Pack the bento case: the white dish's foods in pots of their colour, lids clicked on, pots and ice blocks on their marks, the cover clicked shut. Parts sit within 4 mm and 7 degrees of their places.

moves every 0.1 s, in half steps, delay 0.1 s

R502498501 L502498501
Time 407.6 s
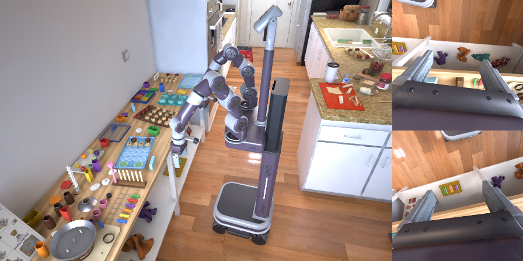C536 R502750640501600500467500406094e545637642 L468739510500600500467500406094e514637536

R502494501 L502492501
R502482501e500482500 L503480502e500482500
R504464501e500464500 L503464502e500464500
R504450501e503454499 L503450502e502454501
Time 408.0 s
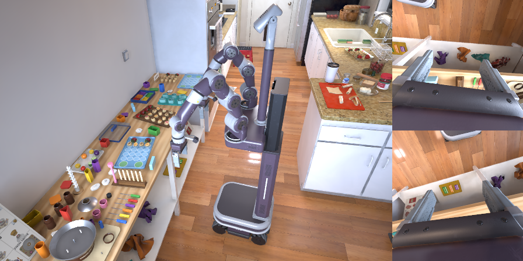C536 R502748640501600500467500406094e545636642 L468737510501600500467500406094e514636536

R503448502e504454501 L502446501e503456502
R502452501e504456501 L502450501e503456502
R502458501e500460500 L503456502e500458500
R502460501e497460501 L504460501e498458499
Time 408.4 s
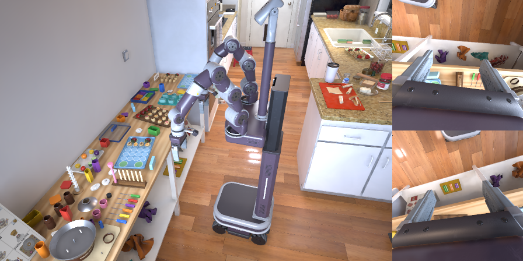C536 R502737640501600500467500406094e546626642 L468725510501600500467500406094e515626537

R503470502e490462500 L503470499e493462495
hold
L502496501
hold
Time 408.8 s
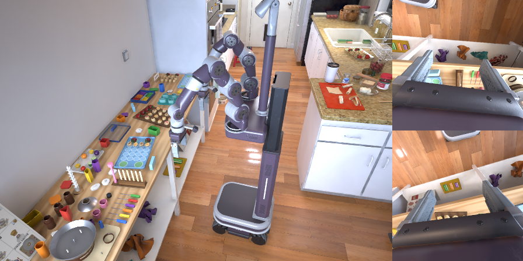C536 R502732640501600500467500406094e544619642 L469721510501600500467500406094e514618536

R502496501
hold
hold
B501499504
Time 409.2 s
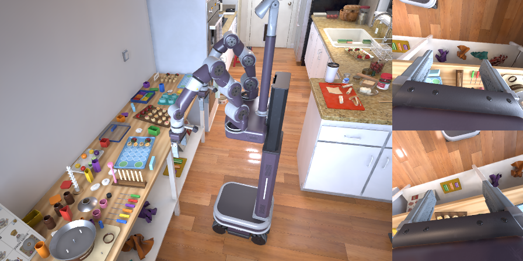C536 R502732640501600500467500406094e545619642 L469721510501600500467500406094e514619536

B503499511
B505498519
B507496526
L501498503 B508495534
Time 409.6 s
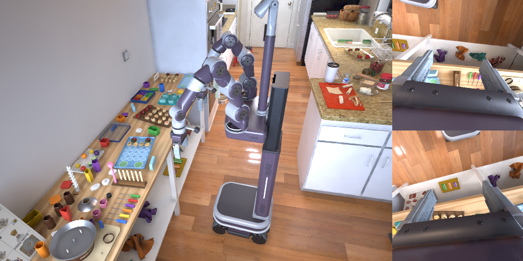C536 R499732638501600500471500404094e542619642 L471721507501600500470500404094e515619535

B510495541
B512494548
B514493554
B516492561
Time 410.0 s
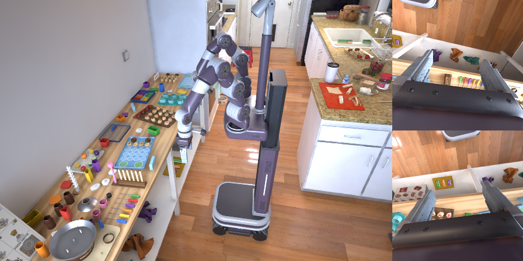C536 R491732631501600500484500401094e534619641 L479721498500600500483500401094e519619532

B517492565
B518491570
B520491574
B521491578
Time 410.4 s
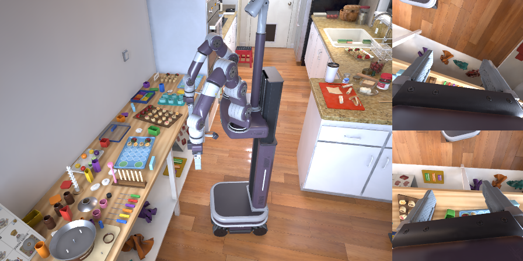C536 R478732619501600500504500400094e519619637 L494721486500600500503500400094e526619528

B521491581
B521490582
B522490584
B522490584
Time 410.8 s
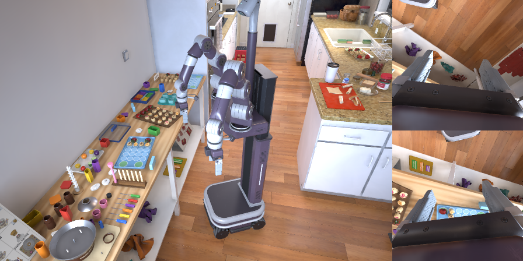C536 R467732602501600501528500404094e503619629 L515721476500600501527500404094e536619524

B522490584
B522490584
B521490581
B520490579
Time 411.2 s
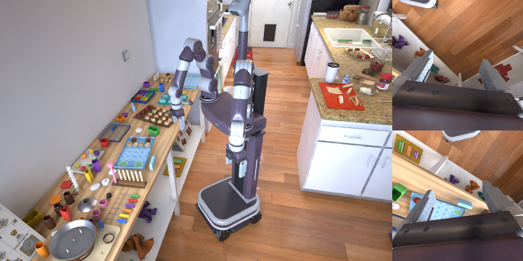C536 R461732581501600501551500414094e489619617 L538721472500600501550500414094e546619523

B520491576
B519491573
B517492567
B516492562
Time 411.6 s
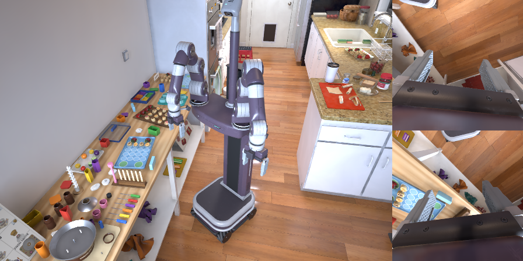C536 R460732562501600501569500427094e478619603 L559721473500600501568500427094e556619525

B515493557
B513493551
B511494544
B510495537
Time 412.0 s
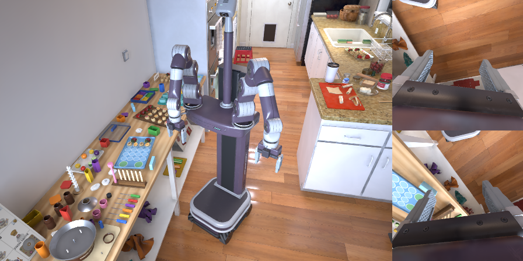C536 R461732548500600501580500440094e473619591 L574721476500600501579500439094e563619527

B508496530
B506497523
B504498515
B501499507
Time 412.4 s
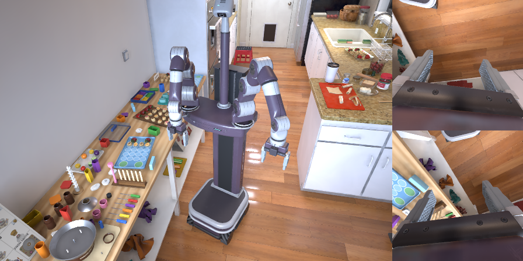C536 R463732541500600501584500446094e471619584 L582721479500600501584500446094e567619529

B501497508
B502490521
B504481538
B505473552
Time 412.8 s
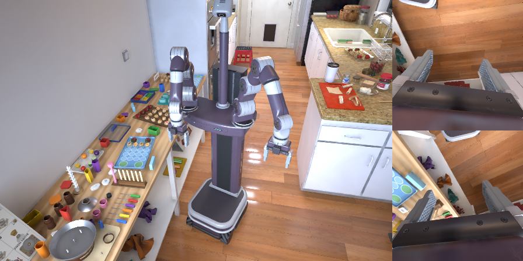C536 R464732539500600501587501451094e470619582 L586721483500600501587501450094e567619531

B507468562
B508467566
B507468564
B506473556
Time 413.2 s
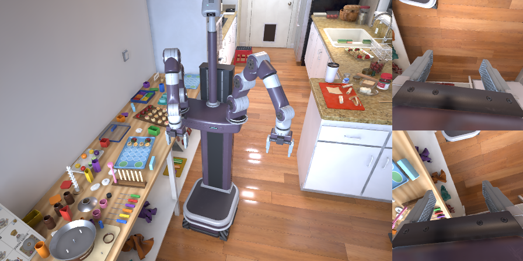C536 R462732534500600501594500467094e462619577 L592720500500600500594500467094e566619544

B505479544
B503487527
hold
hold
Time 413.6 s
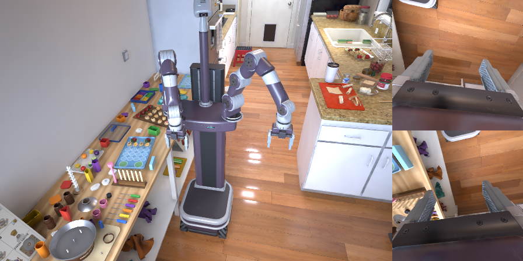C536 R463732529500600501598500478094e457619572 L595721511500600500597500478094e565619553

hold
hold
hold
hold
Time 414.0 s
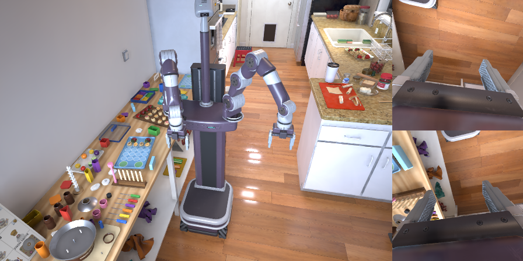C536 R464732530500600501598500478094e457619572 L596721511500600501597500477094e565619553

R445500516500500500460
R396500531501500503460
R375498538499500504460
R374498540499500504488
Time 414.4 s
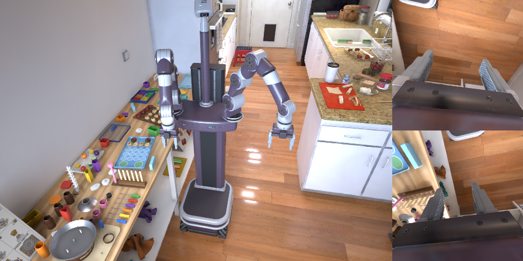C536 R450732533500600501598501478053e452619574 L596721511500600501597500477094e565619553

R375498538501500506500
R375500538
R375500538501500506500
R373498537503500507500
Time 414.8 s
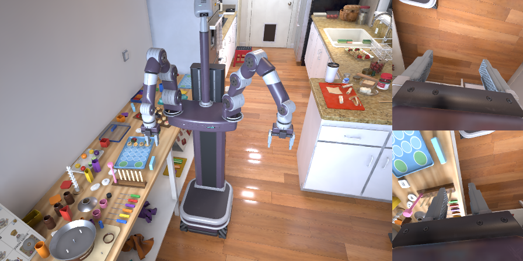C536 R424732540499600501598502478043e442618577 L596721511500600501597500477094e565619553

R372498538503500507500
R374498540502500508500
R375498538
R375498538501500506500
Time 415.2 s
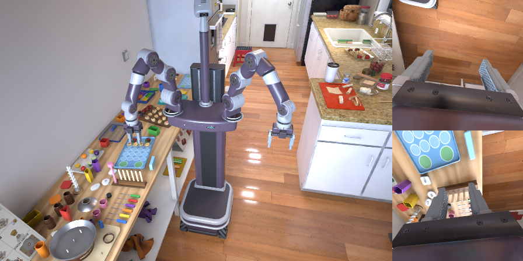C536 R397732547496600501597504478043e430620579 L596721511500600501597500477094e565619553

R375498538501502506500
R374498540503502507500
R375498538503500507500
R376500536
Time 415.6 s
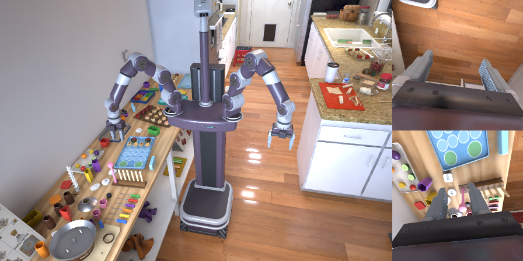C536 R374732553494600502597506477043e417624580 L596721511500600501597500477094e565619553

R377512535501500506500
R381528532500500507500
R393554526501500506500
R404576517503500507500
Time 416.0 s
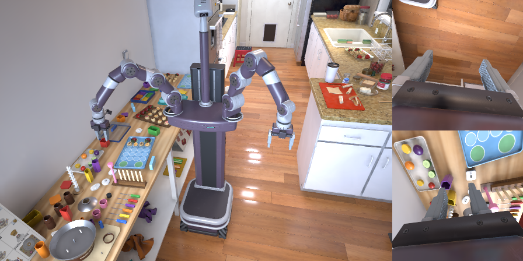C536 R345737560492600502597508478043e402634581 L596721511500600501597500477094e565619553

R414590512
R418596510500500507500
R421598509
R424598509500500507500
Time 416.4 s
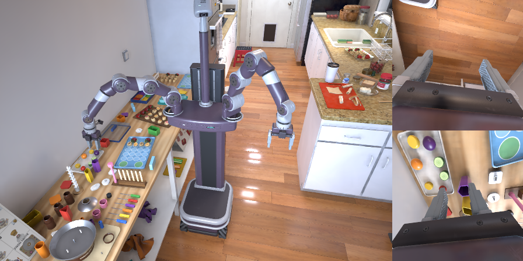C536 R329754562490599503597510478043e386653580 L596721511500600501597500477094e565619553

R424598509
R427592508
R455558506
R483520503
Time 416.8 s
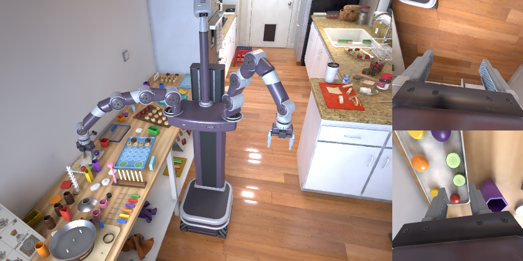C536 R312777564489599503597512478043e376681580 L595721511500600501597500477094e565619553

hold
hold
hold
R500500500
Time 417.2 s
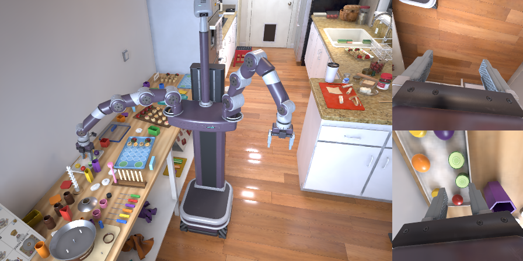C536 R311777564487599503597513478043e376685580 L596721511500600501597500477094e565619553

R504500501
R513498502501502503500
R516512501
R509540501
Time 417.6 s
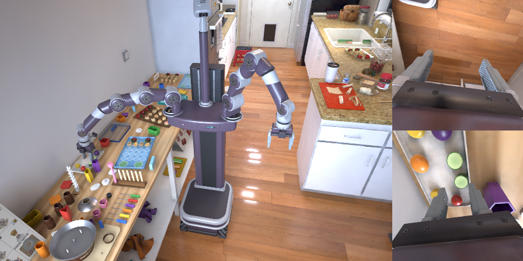C536 R312778564486599503596514477043e376684580 L595720511500600501597500477094e565619553

R502554501
R499544502
R502524501
R503508502
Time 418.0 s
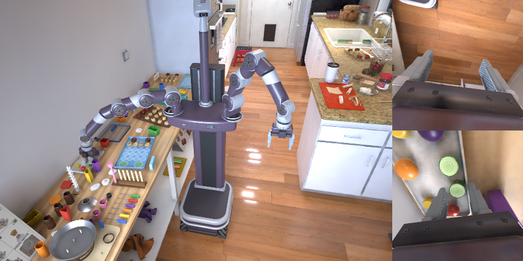C536 R313788563486599504596514477043e376691579 L595720511500600501597500477094e565619553

hold
hold
hold
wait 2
R503494502
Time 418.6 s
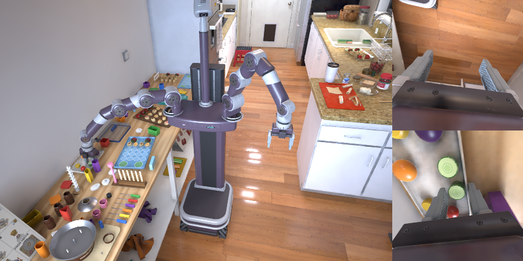C536 R313788564486599503596514477043e376692579 L595721511500600501597500477094e565619553

hold
hold
hold
R502498501499500502497
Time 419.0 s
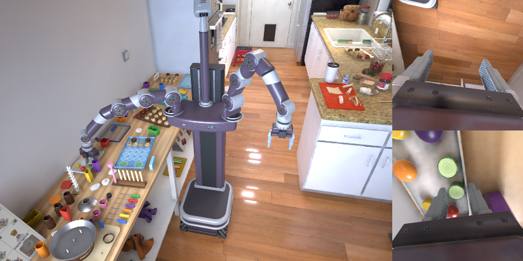C536 R313788564486599503596514477043e376692579 L596721511500600501597500477094e565619553

R502498501499500502496
R499496502500500500497
R499496502
R500498500500500500497
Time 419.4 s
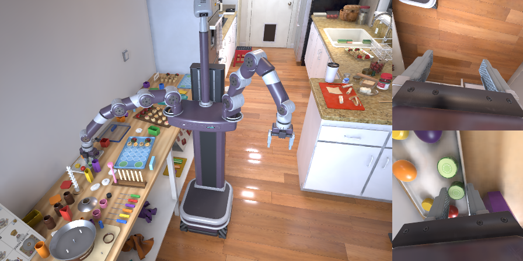C536 R313788564486599503596514477037e376692580 L596721511500600501597500477094e565619553

hold
R503500502500500500497
hold
R503500502500500500497
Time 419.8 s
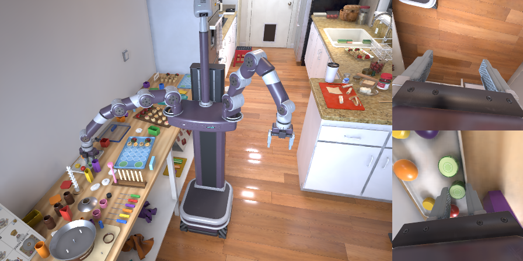C536 R313788564486599503596515477032e376692579 L596721511500600501597500477094e565619553

hold
R503494502
R503466502
R507434507500504500500
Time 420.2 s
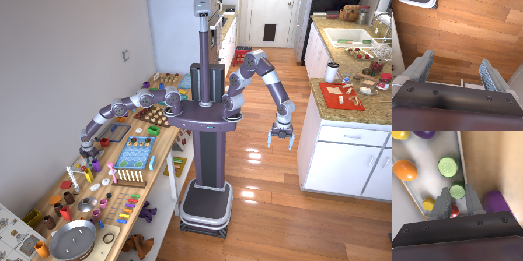C536 R314787564486599503596514477031e376691580 L595721511500600501597500477094e565619553

R537422530500526500500
R571430556500550500500
R591452576500564500500
R594476589498566499500
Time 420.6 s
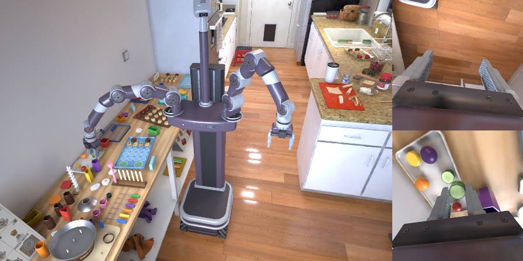C536 R323773572486599507588515455031e379671582 L596721511500600501597500477094e565619553

R595492594498566499500
R594498596499566497500
R594500596499566497500
R594500596501566498500
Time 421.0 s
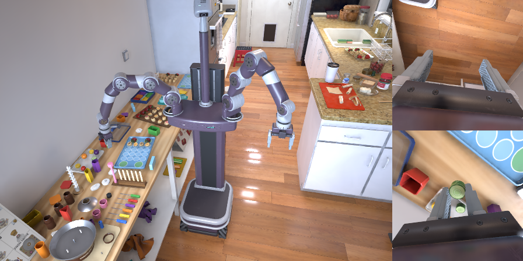C536 R342771592491599511557514419031e384656591 L596721511500600501597500477094e565619553

R594500596501566498500
R594500596501566498500
R594500596501568498500
R594500593501566498500
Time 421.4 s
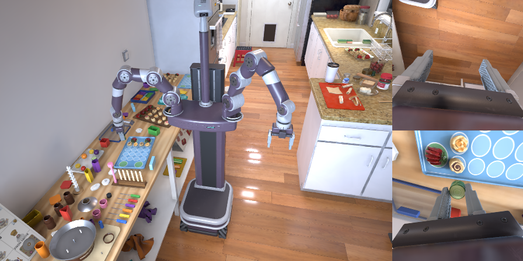C536 R362771612498599514512514402031e390650602 L596721511500600501597500477094e565619553

R594500593500566500500
R595500594500566500500
R594500593501566498500
R592500592501564498500
